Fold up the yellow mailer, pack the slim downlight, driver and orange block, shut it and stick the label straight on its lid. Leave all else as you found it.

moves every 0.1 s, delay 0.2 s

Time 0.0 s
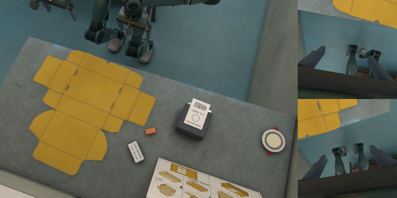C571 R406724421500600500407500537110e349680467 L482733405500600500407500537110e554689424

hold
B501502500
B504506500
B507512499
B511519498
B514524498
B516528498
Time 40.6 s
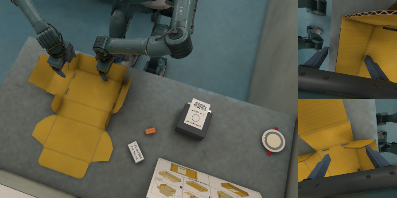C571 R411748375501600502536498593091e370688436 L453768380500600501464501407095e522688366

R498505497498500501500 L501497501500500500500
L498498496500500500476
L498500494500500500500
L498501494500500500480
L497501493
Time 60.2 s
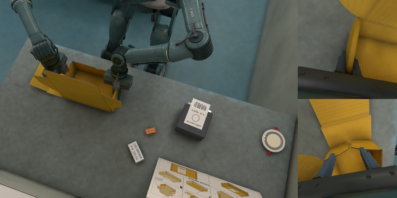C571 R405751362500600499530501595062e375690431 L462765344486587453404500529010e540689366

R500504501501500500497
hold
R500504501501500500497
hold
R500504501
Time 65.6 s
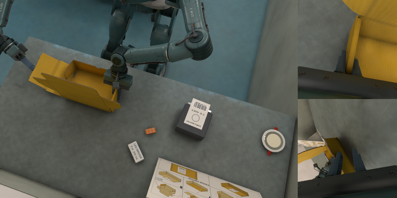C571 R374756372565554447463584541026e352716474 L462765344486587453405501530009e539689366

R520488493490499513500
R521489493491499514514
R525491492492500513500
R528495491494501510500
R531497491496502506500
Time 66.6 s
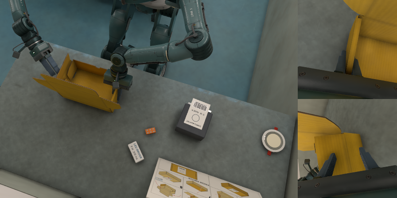C571 R401746364549556433439577519060e351710471 L462765344486587453405500530009e539689366

R512503497503500510500
R507504498506500515500
R504505498507499518500
R503505498506500519497
R502505499506500520500
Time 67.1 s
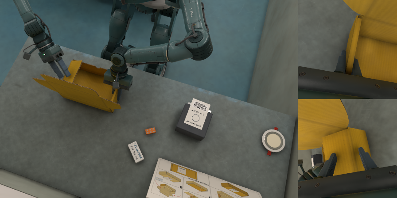C571 R409747361540564435429567522057e353705463 L462765344486587453405501530009e539689366

R502505499507500520500
R501507499507500519500
R502507499506500519500
R501507499506500519500e516484475
R501507500506500517500
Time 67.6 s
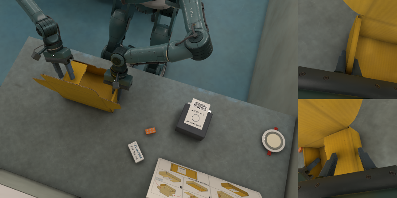C571 R410749361514581443410535528054e358697451 L462765344486587453405501530009e539689366

R500505500504500511500
hold
hold
hold
R499507500502500506488
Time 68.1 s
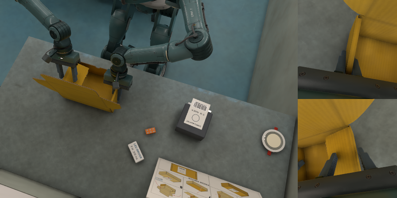C571 R411752361494586449405511529054e364692442 L462765344486587453405501530009e539689366

R499512500504500510478
R497512501503500508500
R495511501501500503468
R494511502
R493510502500500500460
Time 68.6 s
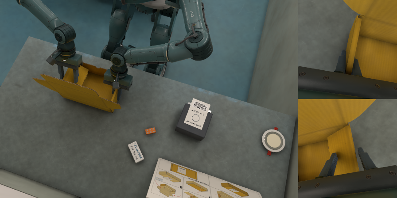C571 R411755361486587452404501529054e367691439 L462765344486587453405500530009e539689366

R492510501
R491511500
R492509500
R493509500501501501490
R493509500502501501490
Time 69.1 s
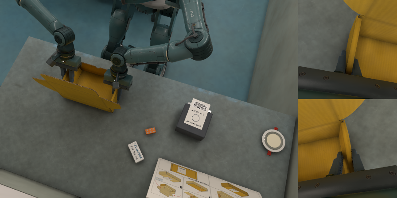C571 R408759362486586451404501529022e365694440 L462765344486587453405500530009e539689366

R493509500502501501490
hold
hold
R494504500
R495500500
R495497500
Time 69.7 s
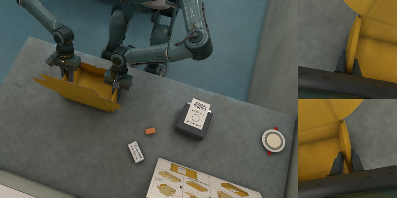C571 R408759362487586451404502529021e365694441 L462765344486587453405500530009e539689366

R495496500
R495497500
R494498500500500502500
R494500500
R495501500
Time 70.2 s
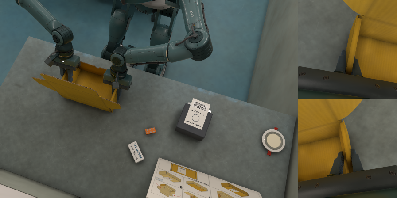C571 R408758362487587452404502529019e365694441 L461765344485587453405499530009e539689366

R495501500
hold
hold
R498500499500500502512
R500501498
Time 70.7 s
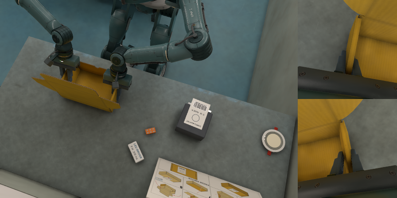C571 R407759362487587452404502529019e365694441 L461765344485587453405500530009e539689366

R504503498
R504506498
R502509499
R500511500
R500511500
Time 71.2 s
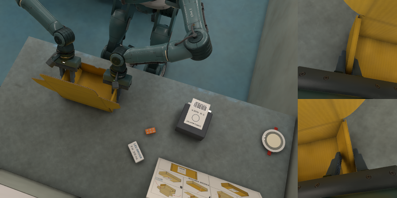C571 R408760361486587452404501529031e366694440 L461765344485587453404500530009e539689366

R500508499500501501469
R499504500
R497501500
R497500501
R497500501
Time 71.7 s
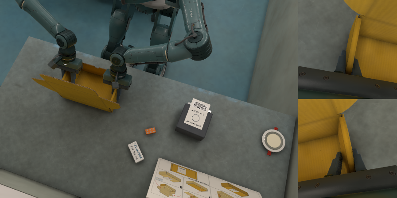C571 R408764361485586452405500530027e366696439 L461765344485587453404500530009e539689366

R497499501
R499498500501499501500
R500498500
R499499500 L501504499
R499500500
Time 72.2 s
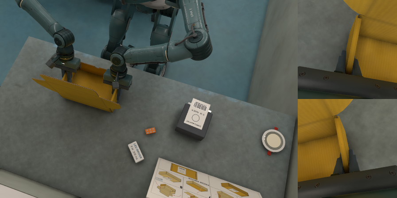C571 R406763362485586452404500530009e365696440 L461765344486587453404500529009e539689366

R499502500
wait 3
R499504500
R499507500
R499511500
R499515500
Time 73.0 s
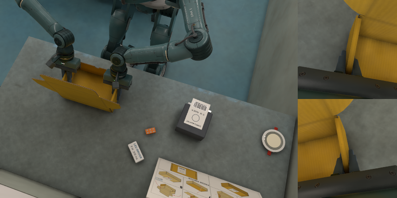C571 R406763362485586452404500529009e365696440 L461765344486587453404500529009e539689366

R499518500
R499520500
R499519501
hold
hold
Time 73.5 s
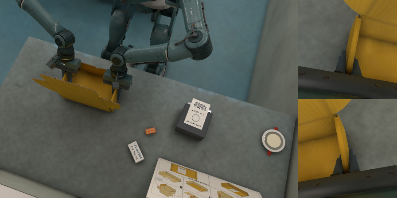C571 R406765362485586451404500530010e365697440 L461765344486587453404500529009e539689366

R499516501501500499508
R499518501
R499517500501500500500
R499516500
hold
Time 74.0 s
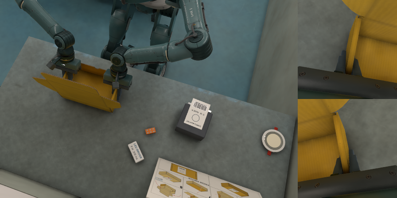C571 R406766362486587453404500530010e365698440 L461765344486587453404500529009e539689366

hold
R499508499499500501512 L501503499499500500513
R499501499499500501524 L501500499499500500525
R499495499 L501496499
R499488499 L501488499
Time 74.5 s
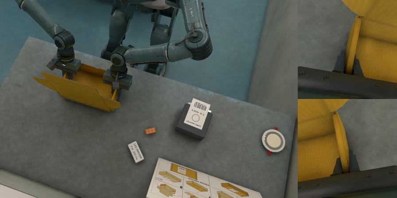C571 R406766362486588454404500530015e365697440 L461765344486587454404500529019e539689366

R501473503e498483506 L501473503
R502460508 L502460507
R503454510 L503455510e509474508
R503458509 L503458509
R502474505 L501474505
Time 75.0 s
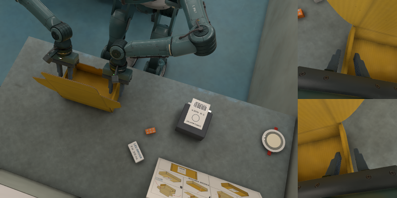C571 R407752364485587453404500530034e364691442 L462752346486587452404500529034e542683367

L500492501
hold
L500501500
R498500503501500499500 L504500500501500500540
R484498517506502498500 L522499497506502498540
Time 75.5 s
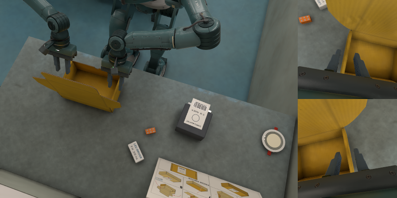C571 R407743366485587453404500530034e364686445 L463742348486587452404500530034e544677370

R469495532511504496500 L542496494511503496540
R463493540514504495500 L553495493514504495540
R462494542515504494500 L554496493515504495540
R462494541515504494500 L553496493515504494540
R464494538514504495500 L549495494513504495535
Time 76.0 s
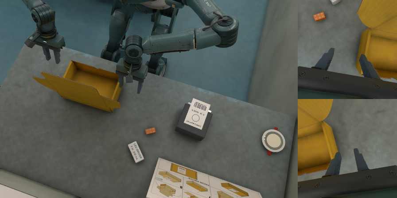C571 R394741380489594468406500534034e358686456 L481741346489594468406500534071e559679373

R477496524509503497500 L531497496508503497500e517503509
R492499509
hold
L499500500
hold
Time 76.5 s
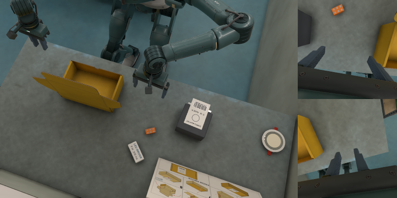C571 R382739392494598484408501539034e353688469 L498739344493598484408499539110e573682378

hold
B502502502
B508508506
B517517512
B524525517
B527528520
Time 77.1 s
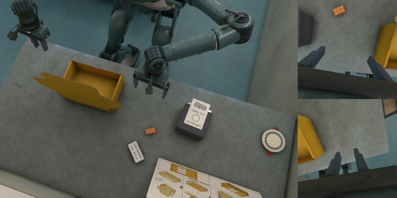C571 R384739390494598484408500538034e354687466 L499739343493598483408500538110e574682377

B526527519
B522522516
B514515510
B505506504
hold
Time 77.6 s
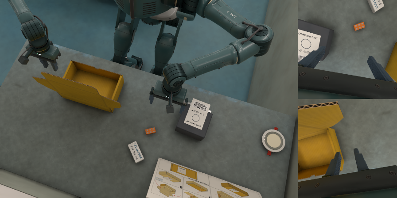C571 R397739366495599484405500532034e363687440 L516739326494598483405500532110e588682366

hold
hold
hold
hold
L503500499500499500500
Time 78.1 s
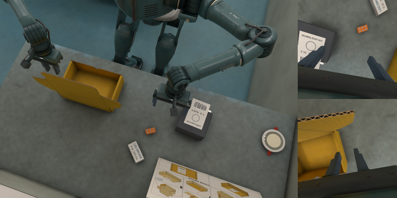C571 R399739364495598483405500532034e364687437 L517739325494598483405500531110e589682365

L521502495500495500500
R499501500 L541503491500491500500
R500500501 L551504489500489500500
L552504488500489500500
R500500500 L551504488500489500500
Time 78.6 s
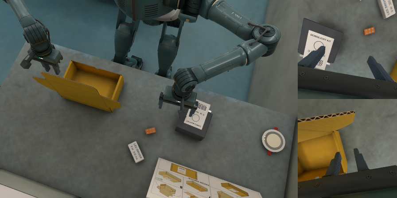C571 R399739364495598483405500532034e364688437 L523739323495598483404500526110e595685369

L551504488500489499500e520511520
L551504488500488499500e517509519
L551503489500488499500e515510518
L551504489500489500500e512511515
L551504488500489500500
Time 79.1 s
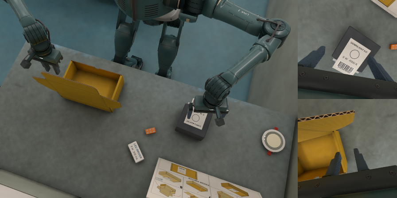C571 R399739364495598483405500532034e364687437 L554742316499598482400500504110e607692380

L551504488500488499500
L551503489500488499500
L550503489500489500500
L550504489500489500500
L551504488500489499500
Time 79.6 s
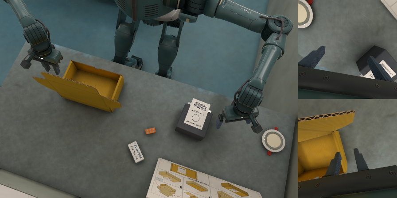C571 R399739364495598483405500532034e364688437 L582743310503598483402500482110e612697387

L551503488500489499500
L550503489500489499500
L550504489500488499500
L551504489500488499500e492493488
L547502489499489499500e490490484
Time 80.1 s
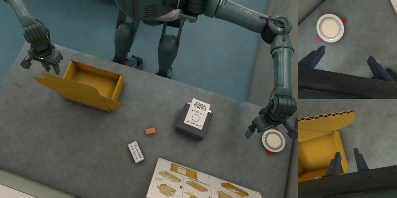C571 R399739364495598483405500532034e364688437 L606745304506599484407500464110e612698387

L529500493e493494490
L510500497e498501496
L501500499500500500500e499500499
hold
hold
